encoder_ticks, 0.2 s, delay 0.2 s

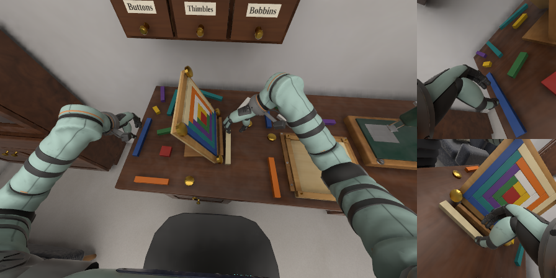R joints 51 32 -23 105 109 -111 1, 494 -69 75, -1 0 -100, 0 100 0, 29, tips 12 18 104, 20 60 105, 5 60 105. L joints 21 55 -4 133 72 -106 74, 475 296 71, 0 -1 -100, -100 1 0, 34, tips 13 -16 104, 18 -62 105, 4 -63 105. Torso joints 168. Base. Head 3 46. Camera 208 12 504, 49 3 -87, 5 -100 -1
2632,2409,1784,3240,3289,791,2059,29,12,18,104,20,60,105,5,60,105,2283,2676,1999,3560,2869,843,2895,34,13,-16,104,18,-62,105,4,-63,105,168,0,0,2048,2082,2576

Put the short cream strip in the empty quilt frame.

2627,2413,1786,3249,3292,791,2061,29,13,18,104,20,61,105,5,60,105,2284,2678,1998,3568,2872,836,2904,34,13,-16,105,18,-62,105,4,-63,105,168,23,38,2020,2082,2576
